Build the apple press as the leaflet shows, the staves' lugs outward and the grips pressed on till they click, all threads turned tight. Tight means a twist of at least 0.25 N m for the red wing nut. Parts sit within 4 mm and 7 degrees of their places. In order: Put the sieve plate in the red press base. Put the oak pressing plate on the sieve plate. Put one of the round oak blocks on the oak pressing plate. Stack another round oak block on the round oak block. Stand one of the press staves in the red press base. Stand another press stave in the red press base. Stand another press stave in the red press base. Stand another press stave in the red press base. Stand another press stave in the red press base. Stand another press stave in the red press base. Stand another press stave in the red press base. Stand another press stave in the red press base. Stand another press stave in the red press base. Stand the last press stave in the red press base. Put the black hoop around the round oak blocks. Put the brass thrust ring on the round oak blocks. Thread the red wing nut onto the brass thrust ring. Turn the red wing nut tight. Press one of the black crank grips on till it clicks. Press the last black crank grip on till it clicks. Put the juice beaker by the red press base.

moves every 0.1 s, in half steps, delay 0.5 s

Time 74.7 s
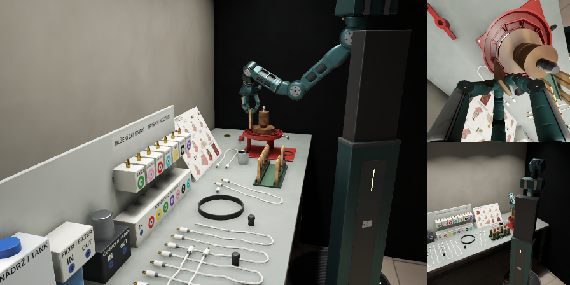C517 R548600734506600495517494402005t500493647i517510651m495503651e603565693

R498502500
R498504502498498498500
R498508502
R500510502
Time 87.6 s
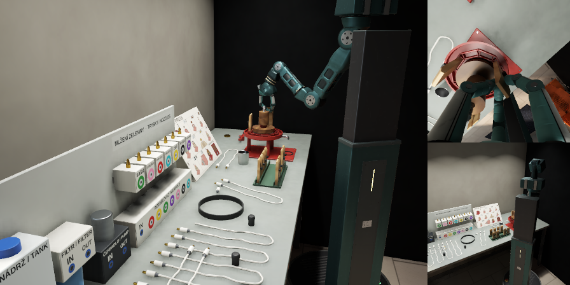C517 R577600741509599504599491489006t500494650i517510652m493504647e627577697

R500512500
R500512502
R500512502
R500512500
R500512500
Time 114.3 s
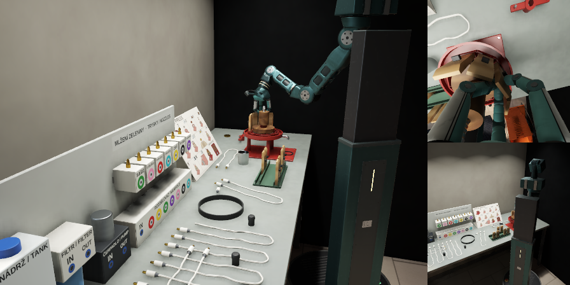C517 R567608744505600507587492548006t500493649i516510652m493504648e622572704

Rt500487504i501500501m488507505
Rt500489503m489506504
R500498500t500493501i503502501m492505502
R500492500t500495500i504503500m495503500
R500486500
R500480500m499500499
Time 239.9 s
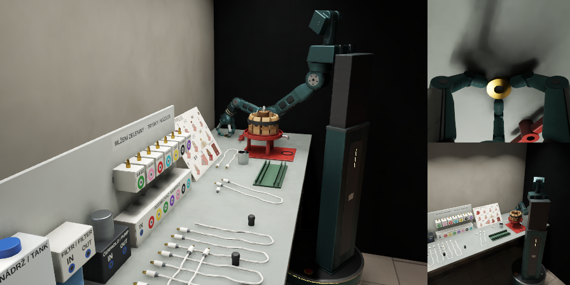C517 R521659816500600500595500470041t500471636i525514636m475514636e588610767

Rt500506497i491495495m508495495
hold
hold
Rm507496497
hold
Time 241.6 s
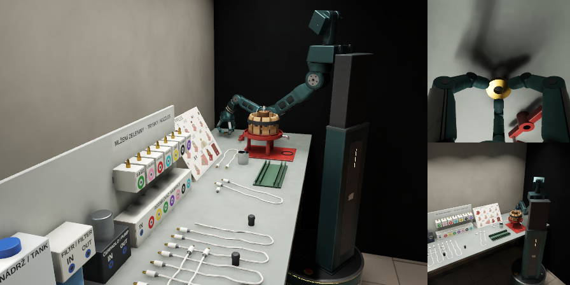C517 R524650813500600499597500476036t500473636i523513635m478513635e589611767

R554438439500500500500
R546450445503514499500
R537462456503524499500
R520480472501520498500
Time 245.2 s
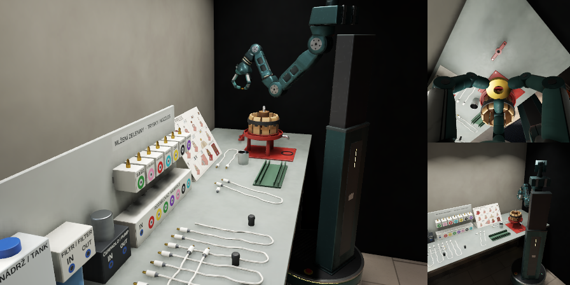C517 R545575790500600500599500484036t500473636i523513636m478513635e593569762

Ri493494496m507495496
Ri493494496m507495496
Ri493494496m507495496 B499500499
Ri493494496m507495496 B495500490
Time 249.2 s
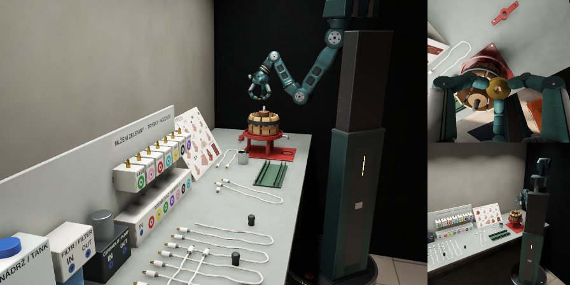C517 R566587755500600500599500515036t500473636i523513635m478513635e621578732

R506502418500502502500i494493496m506494496
R508504402i494493496m506494496
R508504402500500502500i494493496m506494496
R507506412500498502500i494493496m506494496
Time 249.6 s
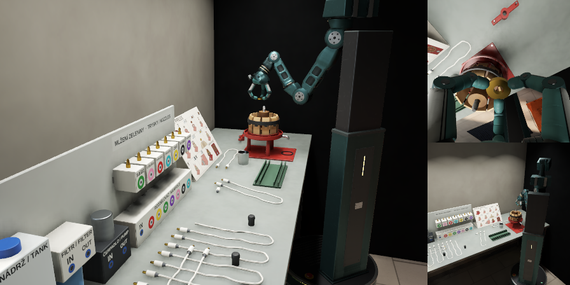C517 R566587754500600500599500515036t500473636i523513635m478513635e621578731

R502510442i494493496m506494496
R501516476i494493496m506494496
R500516498i494493496m506494496
R500512502i494493496m506494496
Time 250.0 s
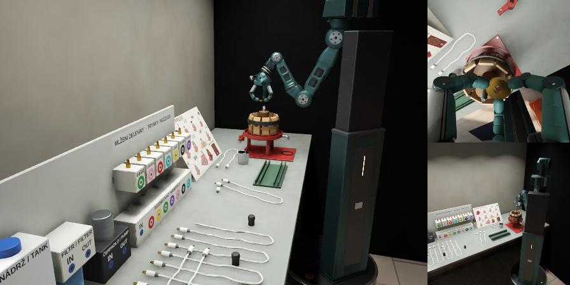C517 R567588738499600500599501514036t500473636i523513635m478513635e624582722

R500510500i494493496m506494496
R500514500i494493496m506494497
R500516500i494493496m506494497
R500516500i494493496m506494497
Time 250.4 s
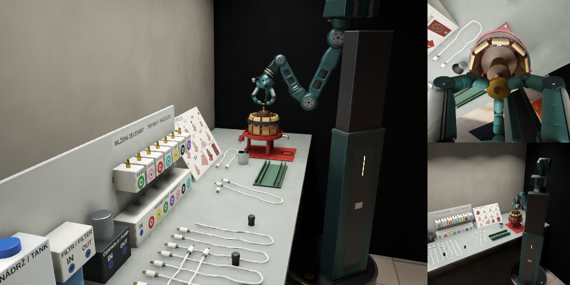C517 R568590728498600500599502515036t500473636i523513635m478513635e627584717

R500520500i494493496m506494496
R502524500i494493496m506494496
R502524500i494493496m506494496
R500518500i494493496m506494496
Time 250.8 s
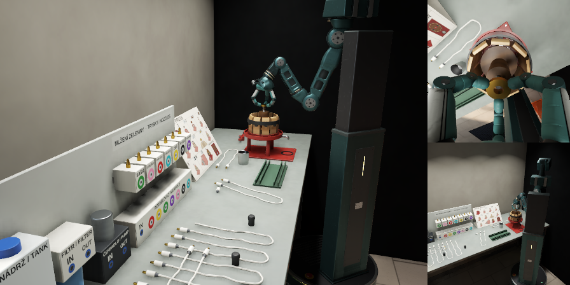C517 R568593728498600500599502515036t500473636i523513635m478513635e629584717

R500512500i494493496m506494496
R500508500i495494497m505495497
R502506500t500502499i497497498m503498498
Rt500499500i500500501m500500501
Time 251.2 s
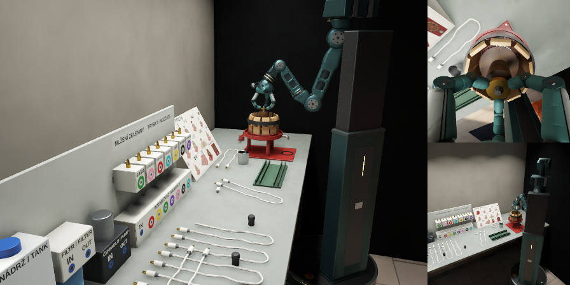C517 R568598728498600500599502515036t500473636i523513635m478513635e633585716

Ri501500500m499501500
R500502500t500498500i502501500m498501500
Rt500498500i502501500m498501500
Rt500496500i504502501m496502501
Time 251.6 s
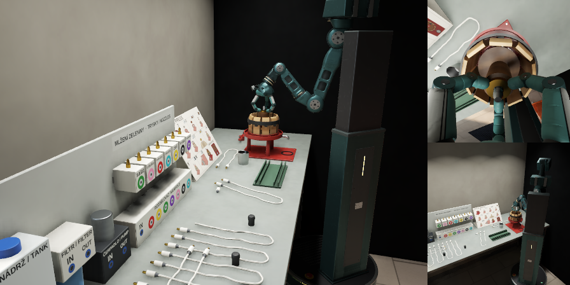C517 R568600728498600500599502515036t500473636i523513635m478513635e634586715

Rt500496500i504502501m496502501
Rt500498500i504502501m496502501
hold
Ri503502501m497502501
hold
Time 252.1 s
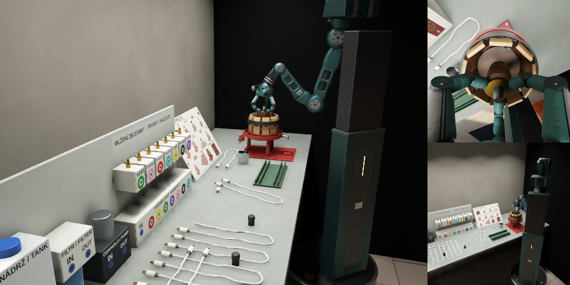C517 R568600728498600500599502515041t500470636i524514635m476514635e634586715

hold
R502492500
R502478500
R500462502i500500501m500500501
R500452500
R500450500
R500454500t500500501
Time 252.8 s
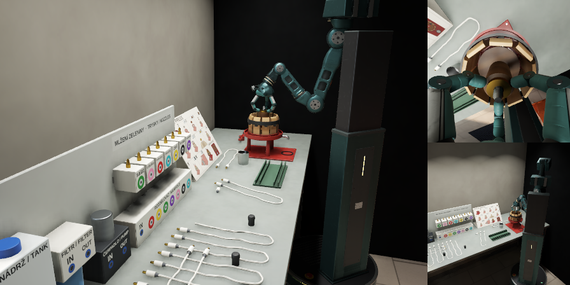C517 R568599728498600500599502515048t500468636i528516636m472516636e634586715

R500472500
hold
R500498500
hold
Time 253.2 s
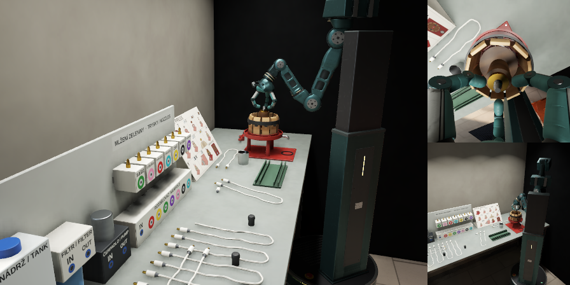C517 R568592728498600500599502515049t500468636i528516637m472516636e627584717

Rt500499500
Rt500494506i505503506m495503506
Rt500482513i519511515m481511515
Rt500464516i530517516m470517516
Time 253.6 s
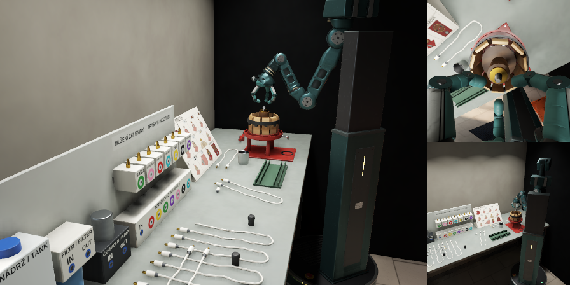C517 R568587728498600500599502515048t500468637i528516637m472516636e624582718

Rt500456510i534520510m465520510
Rt500468503i524514503
Rt500482499i517510499m483510499
hold
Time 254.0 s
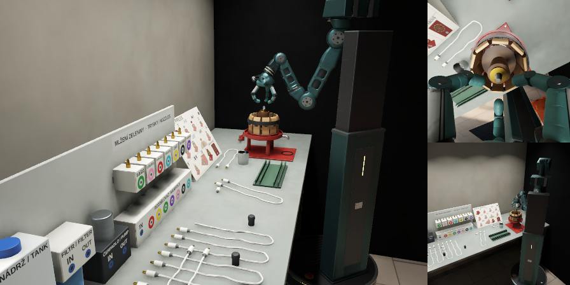C517 R568587728498600500599502515062t500461643i534520643m466520643e624582718

hold
hold
R502506531502484500500t500509500i496498500m504498500
R501512563504470499500t500513500i491495500m509495500
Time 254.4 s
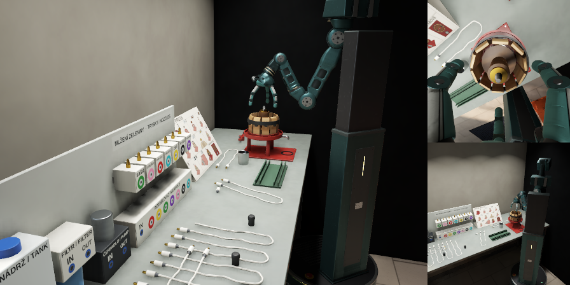C517 R568587728498600500599502515144t500418653i569540653m431540653e624582718

R490520594502476498500i490494500m510494500
R476524612501494496500t500508499i491495499m509495499
R462528624499512496500i491495500m509495500
R454530625497524495500t500504500i490494500m510494500
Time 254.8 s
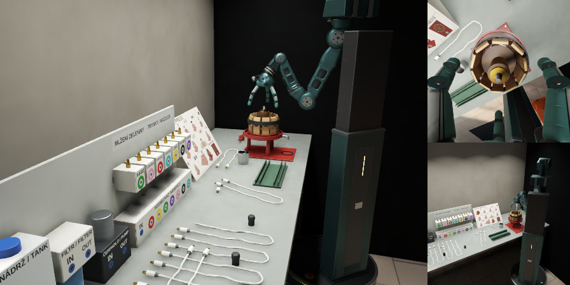C517 R568587729498600501598502519148t500417653i573542653m427542653e624582719

R448534622498536498500t500505500i490494500m510494500
R446536622500546500500t500506500i490494500m510494500
R446538620502552502500t500508500i490494500m510494500
R449540614504554503500t500508500i490494500m510494500
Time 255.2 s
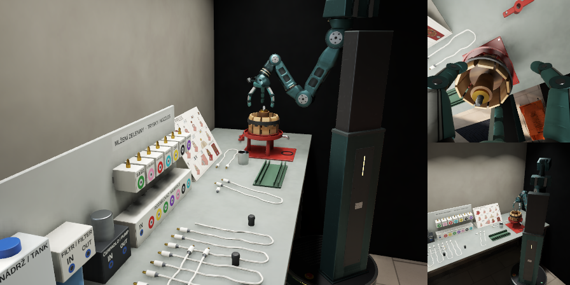C517 R564592751500600501597499526122t500431653i560535653m440535652e621579729

R455538601504548503500t500508500i490494500m510494500
R462532581504538503500t500508500i490494500m510494500
R475518547504522503500t500508500i496497500m504497500
Rt500509500i495497500m504497500
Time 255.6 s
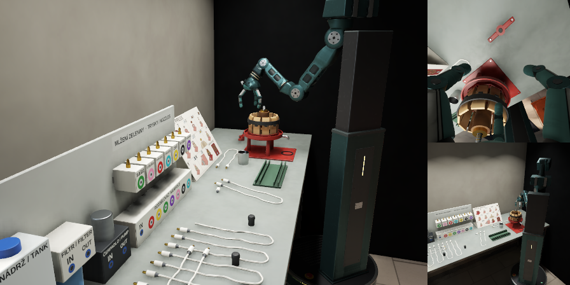C517 R552600779502600498600498492096t500439653i547527653m453527653e615572740

R498500500504502503500t500512500
Rt500502499i496498499m504498499
Rt500505499i491495498m509495498
Rt500503500i500500499m501500500
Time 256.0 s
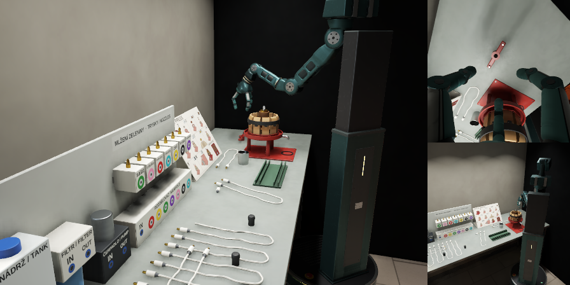C517 R546606793501600499596499471076t500448653i538522653m462522653e610566747

R498508500t500505500i497498500m503498500e500506500
R498520500i504502501m496502501e498520500
R500534498t500501500e500534500
R500544498e500542500
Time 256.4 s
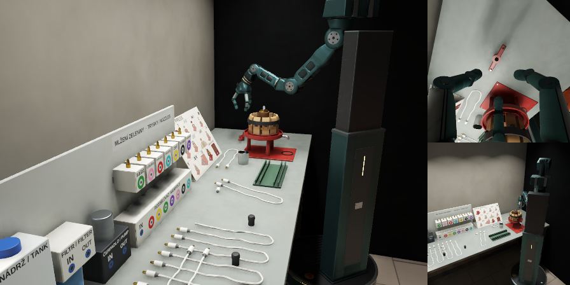C517 R546606793500600500595500470065t500455652i533519652m467519652e611566746

R500554500e502544498
R500552500e502544498
R500542500e500542500
R500538500e500542502
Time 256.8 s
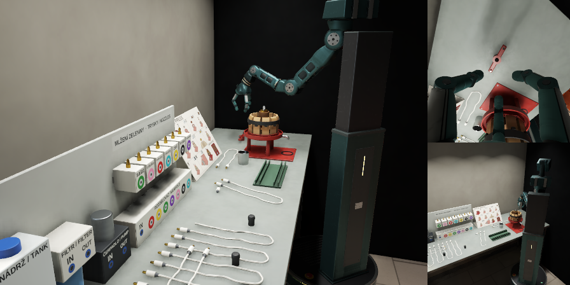C517 R545610793500600500595500470062t500460652i533519652m466519652e611570746

R500540500e500542502
R502542500e500542500
R502540500e500542500
R500540500e500542500
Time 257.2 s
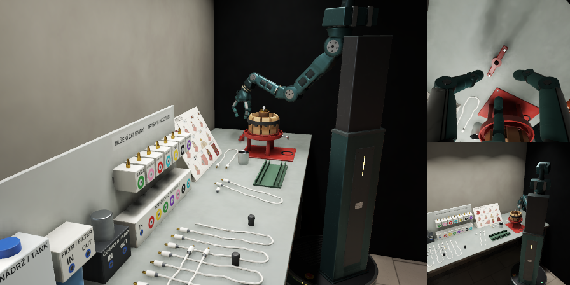C517 R545620793500600500595500470064t500460652i534520652m465520652e611579746

R500540500e498542502
R500542500e498542502
R500542500e500542500
R500538500e498540502
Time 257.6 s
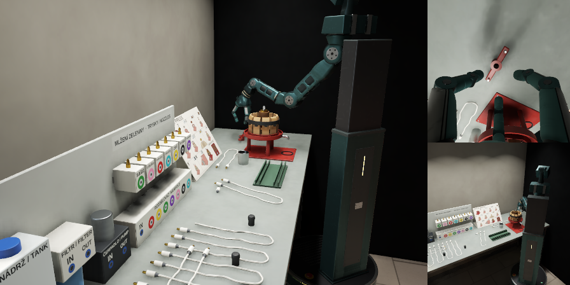C517 R546628793500600500595500470064t500460652i534520652m465520652e611588746

R500528500e498538502
Re498522502
hold
hold
